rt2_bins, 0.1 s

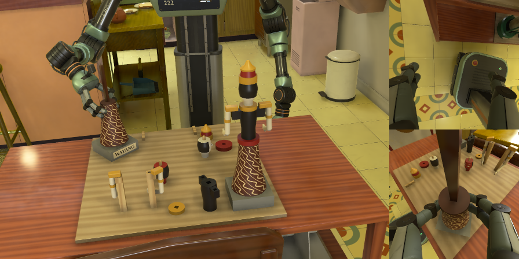R 539 -231 985, 35 67 -65, 89 -46 0, 44, tips 0 -31 145, 12 30 147, -12 32 146. L 107 339 578, 29 -13 -95, 16 -97 19, 126, tips 0 75 145, 12 -74 147, -12 -74 147. Base. Camera 1803 202 1571, -88 -11 -46, -9 99 -6

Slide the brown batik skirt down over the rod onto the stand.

0 128 128 127 128 128 128 195 128 128 128 128 128 128 128 128 128 128 128 128 128 128 128 0 128 128 128 128 128 128 128 128 128 128 128 128
